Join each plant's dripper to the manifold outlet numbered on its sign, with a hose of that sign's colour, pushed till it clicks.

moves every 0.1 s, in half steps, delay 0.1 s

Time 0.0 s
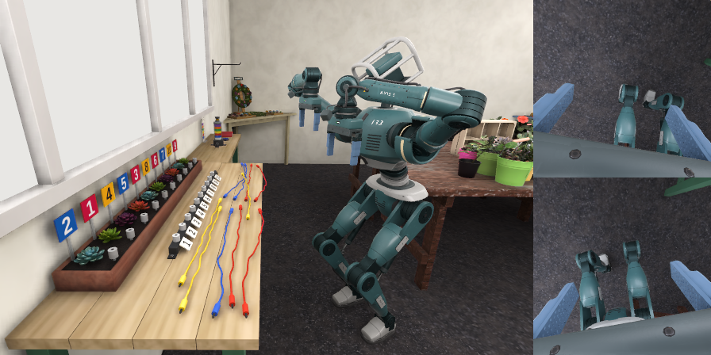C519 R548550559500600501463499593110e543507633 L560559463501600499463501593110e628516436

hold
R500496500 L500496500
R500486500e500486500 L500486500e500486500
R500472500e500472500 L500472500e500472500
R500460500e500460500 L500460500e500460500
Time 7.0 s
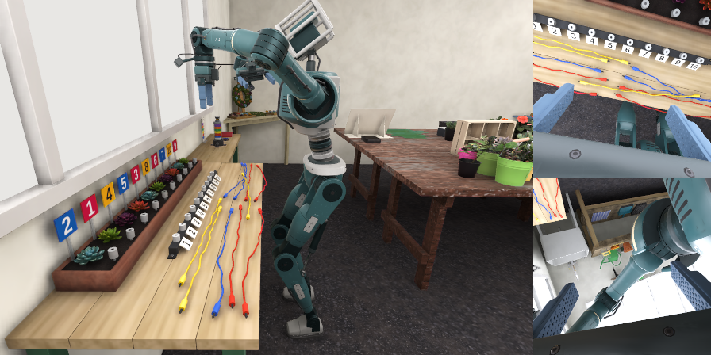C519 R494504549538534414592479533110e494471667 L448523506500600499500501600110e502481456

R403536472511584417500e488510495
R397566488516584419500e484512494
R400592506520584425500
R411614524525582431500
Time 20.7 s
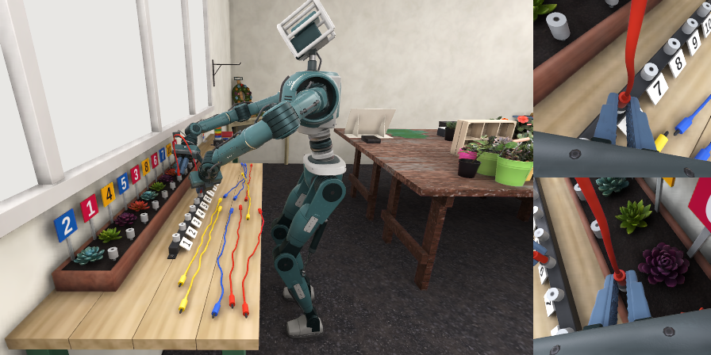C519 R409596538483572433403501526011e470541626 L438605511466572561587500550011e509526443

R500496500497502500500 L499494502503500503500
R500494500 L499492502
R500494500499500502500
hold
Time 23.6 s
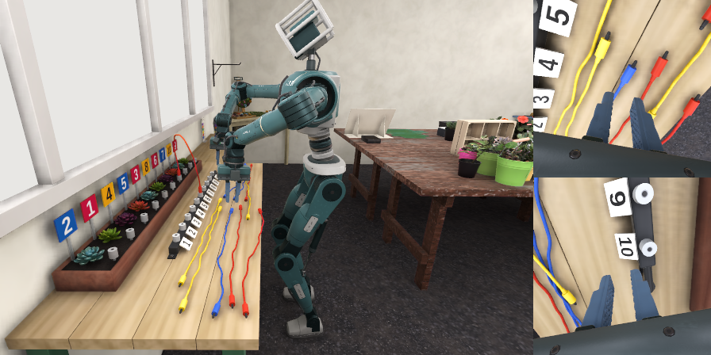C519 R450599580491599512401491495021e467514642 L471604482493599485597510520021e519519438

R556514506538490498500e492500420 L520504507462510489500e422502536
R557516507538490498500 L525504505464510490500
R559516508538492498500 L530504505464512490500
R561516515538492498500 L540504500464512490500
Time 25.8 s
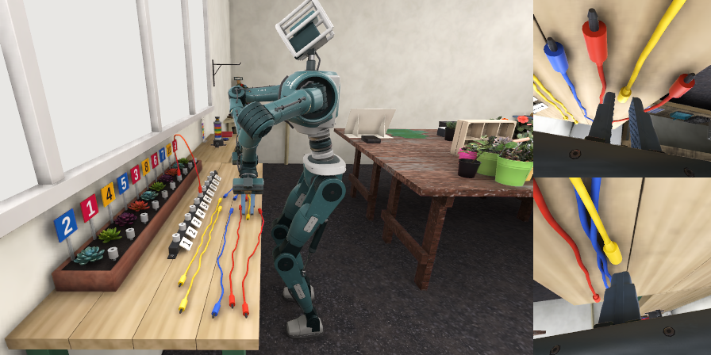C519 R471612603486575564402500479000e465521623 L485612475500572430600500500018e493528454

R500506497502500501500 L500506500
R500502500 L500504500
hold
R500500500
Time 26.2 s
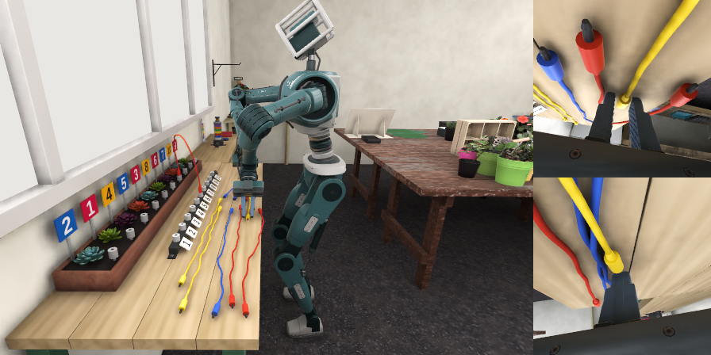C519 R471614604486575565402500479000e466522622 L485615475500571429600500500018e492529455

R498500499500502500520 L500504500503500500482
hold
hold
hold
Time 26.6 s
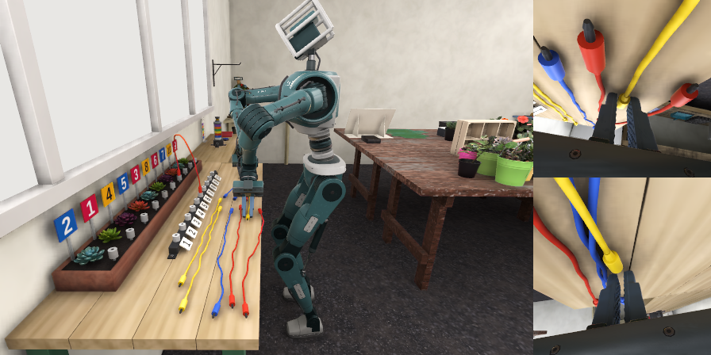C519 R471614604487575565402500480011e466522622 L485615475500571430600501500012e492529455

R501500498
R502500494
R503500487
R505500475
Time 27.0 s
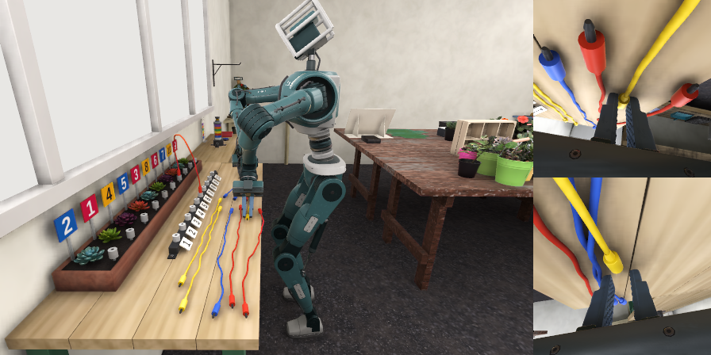C519 R471614604487575565402500480020e466523622 L485615475500571430600501500011e492529455

R507500467
R507500464
R506502468
R504504477
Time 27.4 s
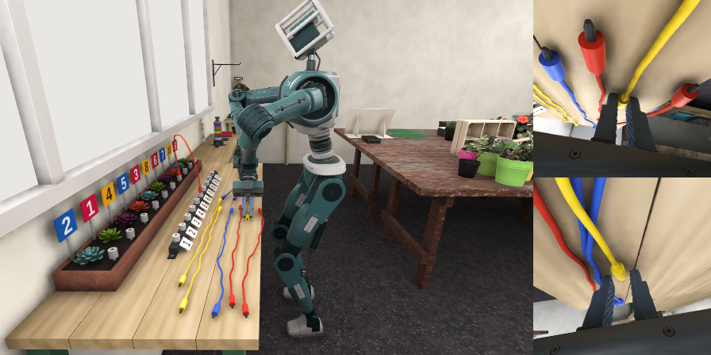C519 R473614598487575565402500480020e466524617 L485615475500571430600501500011e492529455

R502506489
hold
hold
hold
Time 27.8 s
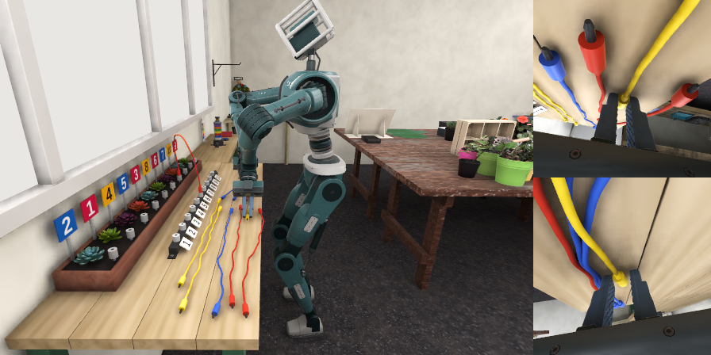C519 R473615594487575565402500480020e467526615 L485615475500571430600501500011e492529455

R501500498498498499480
hold
R500500500500500500500
hold
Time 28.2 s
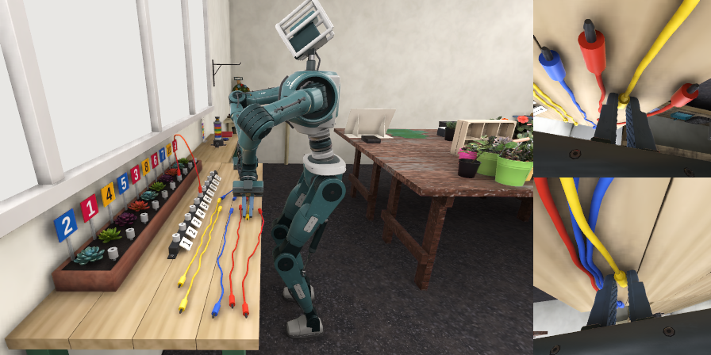C519 R473615594487575564402500479012e467526615 L485615475500571430600501500011e492529455

hold
hold
R500492497497500500500 L502494501504498501500
R498480496493500499500 L500484506507496504500
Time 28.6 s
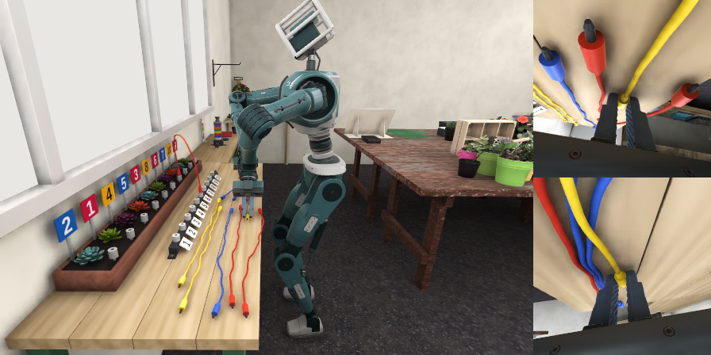C519 R473615594487575565402500479011e467526615 L485615475500571430600501500011e492529455

R491462498486502498500e491458535 L492464512512492508500
R483446504479504497500e491444553 L482448518518488510500
R470432511476504498500 L467436527521484513500
R459424517473502498500 L454430535522482514500
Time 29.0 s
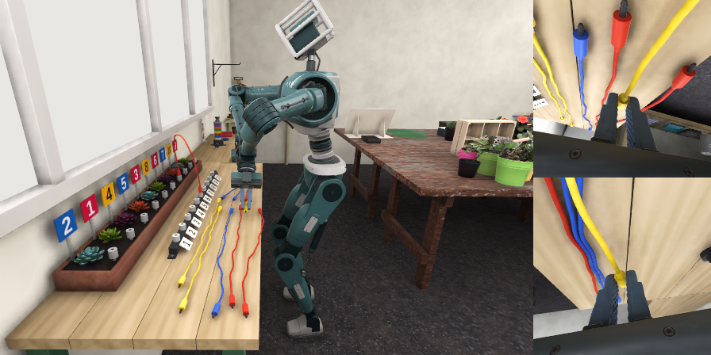C519 R472608594488581557402499481011e465518622 L484608477500577437600505506011e496524450

R449424520470502495500 L449432544527482515500
R445428518469504497500 L447436549528482516500
R441434513469504497500 L447442555527480518500
R440442509469502497500e529468583 L446450559527480518500e486474507
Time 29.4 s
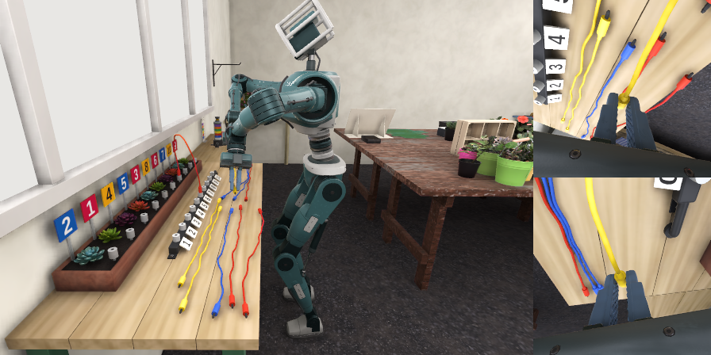C519 R460590598492593536401497484011e468505642 L472592487498589454596515523011e500517447

R437452506469502497500e528480572 L448460566528480516500
R436460503467504498500e524496558 L451466569528480516500
R438470499466504497500e521506549 L455476574528480519500
R439478495467504495500 L458484577528482519500
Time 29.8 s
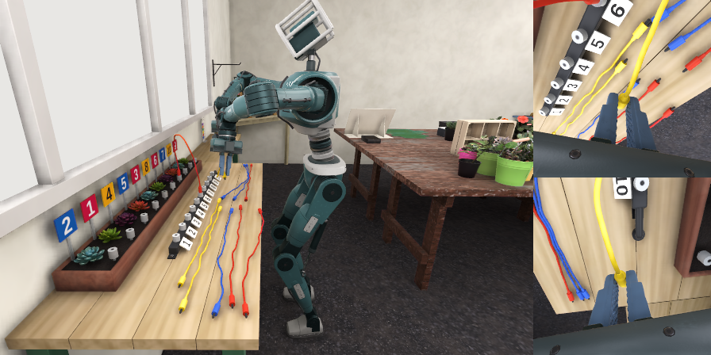C519 R447580599494599513401496487011e473501657 L461584501492596472589520540011e496513450

R440484490469504497500 L461492582528482519500
R439492488467504498500 L462500584528482519500
R441498486466504497500 L464508588528482519500
R442504485466504497500 L466512592528484519500
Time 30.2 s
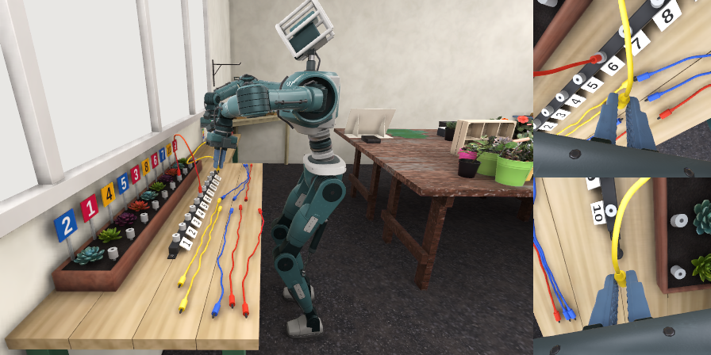C519 R434578597497599489401496491011e476505664 L453583518481598490580522556011e491514454

R443510480467502498500e502522504 L470516596528484519500e466522537
R444514479469502497500e494536495 L473518596530484520500e467528538
R447516479469504497500e494548492 L475522597530486520500e469536542
R453518478467504495500e497552492 L477526601530486520500e469542545
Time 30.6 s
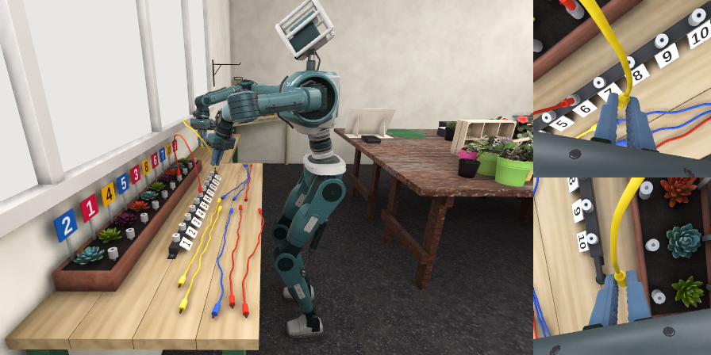C519 R422580593499594466400497494011e475512664 L447586538467594507569519570011e483519462

R457516479467504498500e496546489 L478526602530486520500e470546551
R462518480467504498500e498548487 L481524599530488520500e476552553
R467516483467504498500e499548489 L482522598530488520500e481556552
R472514484469504497500e502546489 L483520593531488519500e488560551
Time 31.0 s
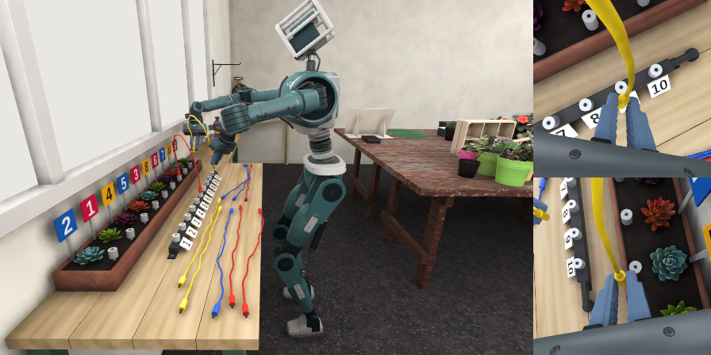C519 R413584589500583445400498497011e474523662 L442591560453585523560512579011e477529473

R482518484470504498500e503546490 L484522581530490518500e496562541
R489522485473504498500e505544491 L483526559525490516500e504556532
R493522486480502499500e505534491 L486524535518492513500
R498518487486502498500 L490520515512494508500
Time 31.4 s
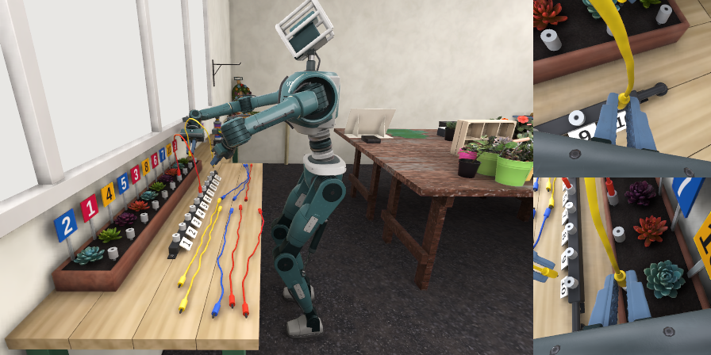C519 R410588586500570429400500500011e475532659 L439596575441573534552502585011e476541482

R499510492 L495512503
L497504500
L498500499502500501500
hold
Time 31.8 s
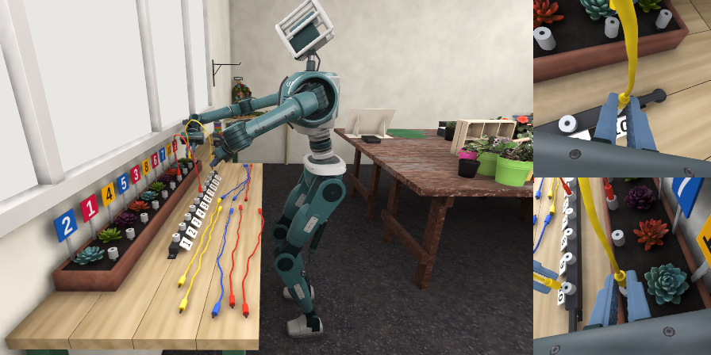C519 R409590584500567426400500501011e475536658 L438598576439570536550500586011e477545483

hold
hold
hold
R500506500 L498504499
R500514500 L497510497
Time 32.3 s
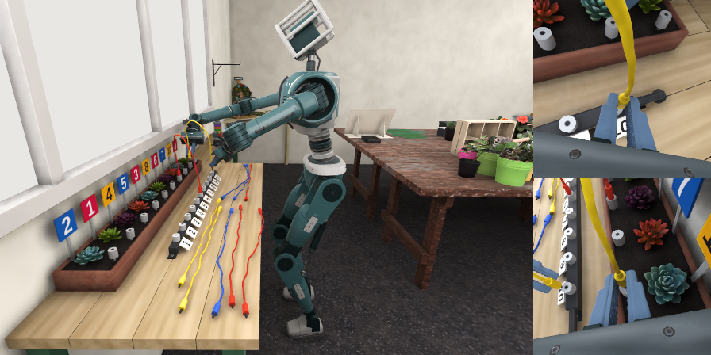C519 R409590584500567426400500501011e475536658 L438598576438570536550499586011e477545483

R500520500 L497514497
R500520500 L497516497498500499500
R500520500 L500518497
R500522500503498500500 L501522498497500497500
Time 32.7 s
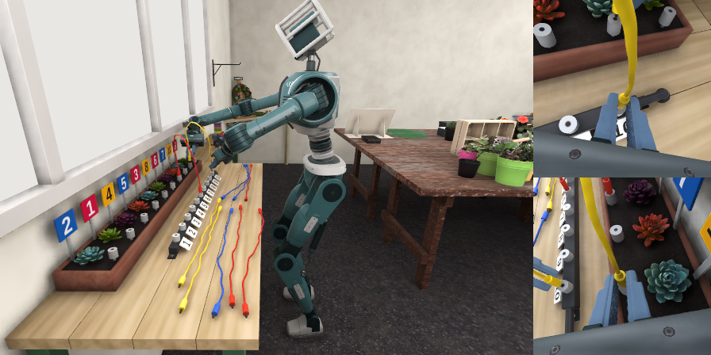C519 R409593584500567426400501501011e475538657 L437600575439570536550500586011e478546483

R500530503505498497500 L501526496497500495500
R502538504508500497500 L500534494495498493500
R502546507508500497500 L499542492495498490500
R502554507510500495500 L498548490493498489500
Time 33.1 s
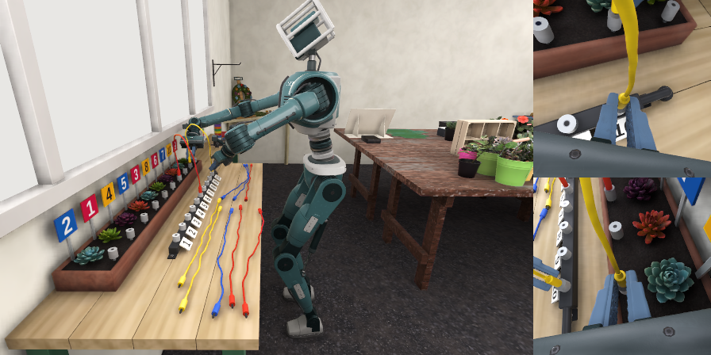C519 R409595584500568426400501500011e475539655 L437603576439571536550500586011e478547484

R502548507510500495500 L498542490493498489500
R502546507 L498540490
R502536507507500498500 L498528493495498493500e497500503
R502524504504500498500 L500518494497498497500e499498502
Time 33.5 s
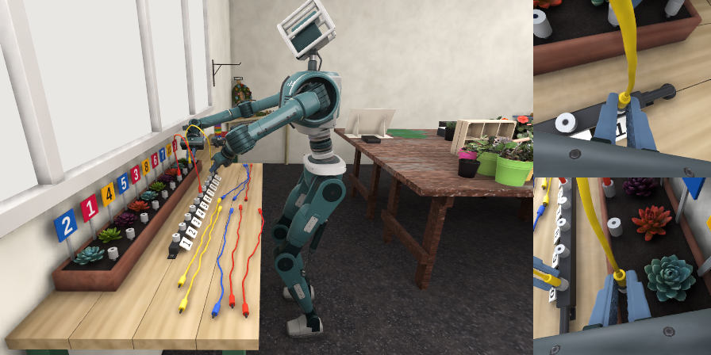C519 R409596584501568427400501500011e474540654 L437604575440572535550500586011e478548484

R500510503500500500500 L500506497500500500500
R500500500497500500500 L500496500502500504500
R500498500 L500494500
R500496500499502502500
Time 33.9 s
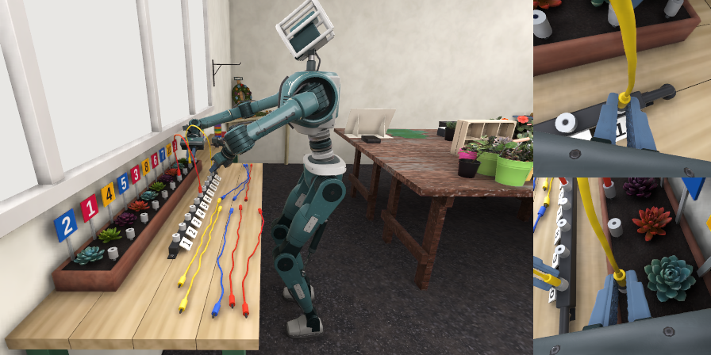C519 R409596584500567426400501500011e475540655 L437604575439571536550500586011e478548484

hold
L500494500502500501500
hold
hold
hold
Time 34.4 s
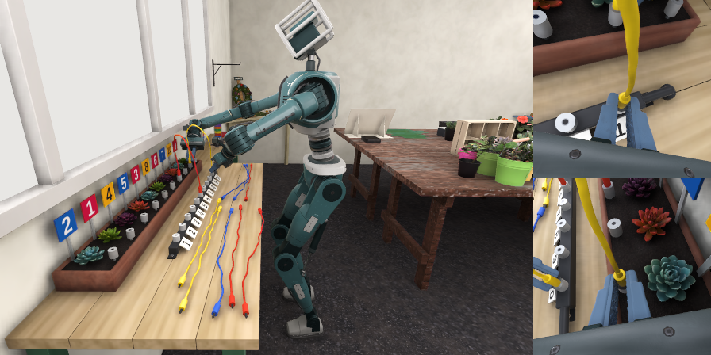C519 R409596584500567426400500501011e476540656 L437604575439570536550500586011e479548483

R500496500500500500510 L502494501502500501510
hold
hold
R500504500
R500502503 L503502497498500499500
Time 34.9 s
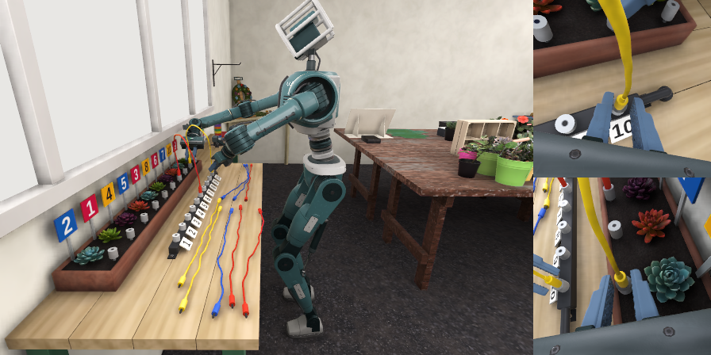C519 R409596584500567426400500500021e475539656 L437603576438570536550499586021e478547483

R501494511502500501500 L511494493496502499500
R503484527504498501500e503482521 L521486484494504498500
R508478543511498502500e505468534 L535482472490508497500
R519482558517498502500e512464547 L545486454482512493500
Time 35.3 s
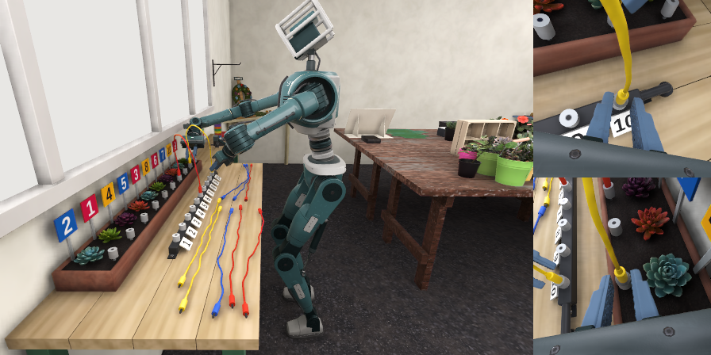C519 R410594587500568427400500500021e476538658 L439602574439571536551501586021e478546482

R532488570524496502500 L551492441478516489500
R541498578529496503500 L551502431474518488500
R545502573530496502500 L548506428471520488500e508454460
R548506567530496502500 L544510430469520487500
